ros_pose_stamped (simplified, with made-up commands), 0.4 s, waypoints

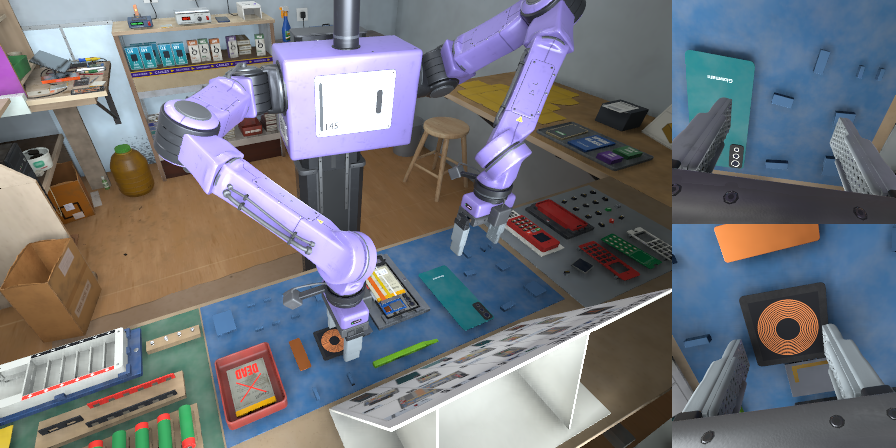R 568 -165 20, -1 0 -100, -99 -10 1, 66. L 467 166 91, 0 0 -100, -12 99 0, 88. Base. Camera 955 -294 618, -75 22 -62, 28 96 0
right_pose: {position: {x: 0.5677, y: -0.1646, z: 0.0203}, orientation: {x: 0.743, y: -0.670, z: -0.001, w: 0.003}}
right_gripper: {position: 0.0663}
left_pose: {position: {x: 0.4670, y: 0.1661, z: 0.0906}, orientation: {x: -0.062, y: 0.998, z: 0.000, w: 0.001}}
left_gripper: {position: 0.0881}
base: {forward: 0.0000, left: 0.0000, turn_left: 0.000}

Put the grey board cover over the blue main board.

right_pose: {position: {x: 0.5681, y: -0.1646, z: 0.0321}, orientation: {x: 0.743, y: -0.670, z: -0.001, w: 0.003}}
base: {forward: 0.0001, left: 0.0000, turn_left: 0.000}
